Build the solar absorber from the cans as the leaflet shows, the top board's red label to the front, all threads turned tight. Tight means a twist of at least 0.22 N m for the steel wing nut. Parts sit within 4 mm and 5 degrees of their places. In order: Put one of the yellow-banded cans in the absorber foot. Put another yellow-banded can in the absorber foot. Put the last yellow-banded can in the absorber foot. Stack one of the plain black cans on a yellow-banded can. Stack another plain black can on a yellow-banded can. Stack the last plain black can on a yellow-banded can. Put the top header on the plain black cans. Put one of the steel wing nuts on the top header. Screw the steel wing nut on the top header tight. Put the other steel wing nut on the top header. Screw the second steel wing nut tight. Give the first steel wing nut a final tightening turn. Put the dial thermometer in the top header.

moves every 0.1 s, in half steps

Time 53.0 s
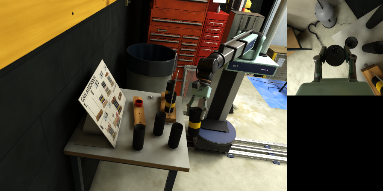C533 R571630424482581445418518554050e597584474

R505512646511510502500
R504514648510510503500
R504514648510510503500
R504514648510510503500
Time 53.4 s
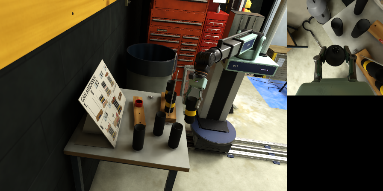C533 R571632448478584450421515559050e601585494

R504514648510510503500
R502514649511510504500
R503514650511510504500
R501514646510508503500
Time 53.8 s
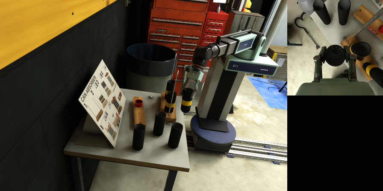C533 R571634472474586456424510564050e605586514

R488518636510506503500
R469524618509500505500
R441532590510490506500
R419538564509482508500
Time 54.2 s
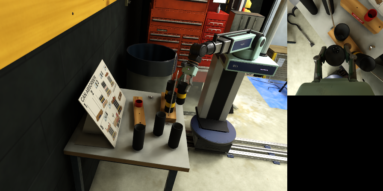C533 R567638492471587460424505565050e604588530

R417534540508482507500
R433526524504486505500
R461516512
R483508506502496501500
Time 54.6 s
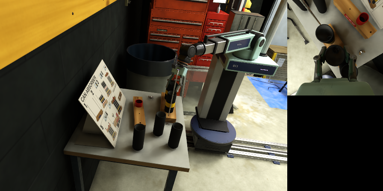C533 R556643497472587460419501558050e593592533

hold
hold
hold
R498502499
R499506497
